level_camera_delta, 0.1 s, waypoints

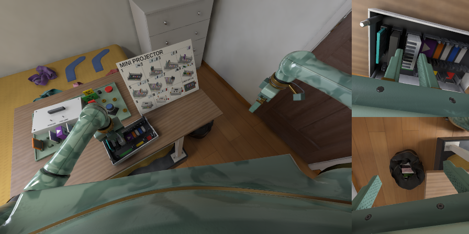R 389 484 354, 0 100 0, -75 0 -66, 110. L -284 595 226, 0 100 0, 81 0 58, 27. Base. Head -8 60. Camera 1465, 0 87 50, 100 0 0

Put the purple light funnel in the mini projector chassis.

R500500500 L440466507500500500501 B500500500
